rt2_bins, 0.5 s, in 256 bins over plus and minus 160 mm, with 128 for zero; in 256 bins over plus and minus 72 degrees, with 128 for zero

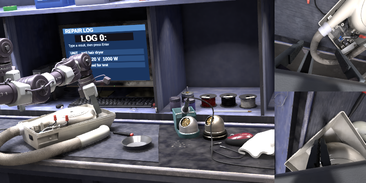R 750 -325 979, 13 -20 -97, -87 -50 -1, 5. L 508 -79 1077, 0 0 -100, 0 -100 0, 104. Camera -829 -1184 1507, 89 38 -24, 37 -92 -10

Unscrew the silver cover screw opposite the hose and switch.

0 131 131 128 133 132 199 255 128 128 128 128 128 128 0
